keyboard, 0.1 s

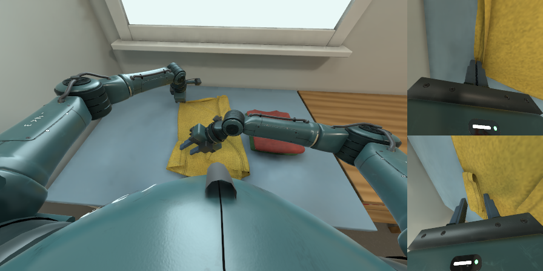R -60 436 275, -70 71 2, 71 70 -2, 38. L -108 452 594, 0 91 43, 0 43 -91, 2. Base. Head 5 52. Camera 476, 0 79 62, 100 0 0

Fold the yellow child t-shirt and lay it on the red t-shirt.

R> a2 f2 x3 L> x2
